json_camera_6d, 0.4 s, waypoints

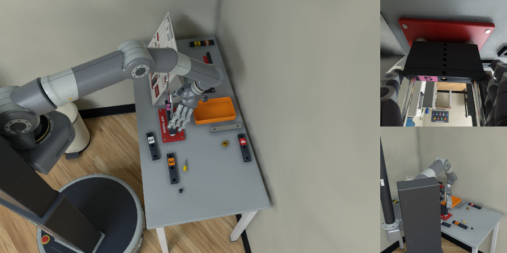R -83 -74 1387, -62 51 60, 17 83 -53, 151, tips 0 -88 176, 30 95 176, 0 87 178, -30 95 176. Base. Camera 1981, 3 -55 -84
{"arm": {"position": [-0.083, -0.074, 1.387], "rotation": [0.762, 0.226, 0.607, 0.173, 0.832, -0.526], "gripper": 0.151, "thumb": [0.000, -0.088, 0.176], "index": [0.030, 0.095, 0.176], "middle": [0.000, 0.087, 0.178], "ring": [-0.030, 0.095, 0.176]}, "base": [0.000, 0.000, 0.000]}

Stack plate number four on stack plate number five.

{"arm": {"position": [-0.079, -0.077, 1.383], "rotation": [0.765, 0.225, 0.604, 0.173, 0.831, -0.528], "gripper": 0.152, "thumb": [0.000, -0.093, 0.176], "index": [0.030, 0.119, 0.162], "middle": [0.000, 0.090, 0.179], "ring": [-0.030, 0.119, 0.162]}, "base": [0.000, 0.000, 0.000]}
